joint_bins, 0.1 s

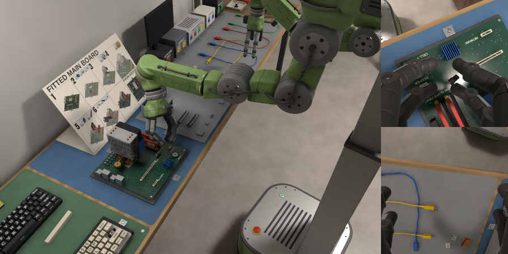R joints 6 -18 77 58 112 157 -4, 479 -236 160, 0 0 -100, -34 94 0, 126, tips 18 -74 147, 18 74 147, -18 74 147, -18 -74 147. L joints 14 6 63 22 99 146 -3, 451 385 85, -43 26 -86, 29 95 13, 17, tips 18 17 146, 18 -16 147, -18 -17 147, -18 16 147. Torso joints 747. Base. Camera -148 957 930, 46 -56 -69, -78 -63 -2

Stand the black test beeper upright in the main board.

128 128 128 128 128 128 128 255 128 128 128 128 128 128 128 128 128 128 128 128 124 123 128 130 126 117 120 42 128 128 128 128 128 128 128 128 128 128 128 128 128 128 128 128
